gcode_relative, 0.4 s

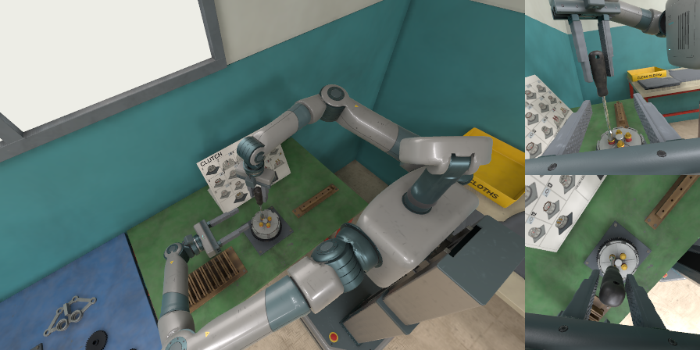R 450 245 269, 0 0 -100, -87 -48 0, 44. L 430 348 231, -5 -100 -3, -100 5 0, 70. Base. Camera -1 473 1065, 53 -30 -80, -57 -82 -8

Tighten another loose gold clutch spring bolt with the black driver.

T1 G91 G1 X0.3 Y-0.5 Z0.4 A0.0 B0.2 C34.0 S43.9
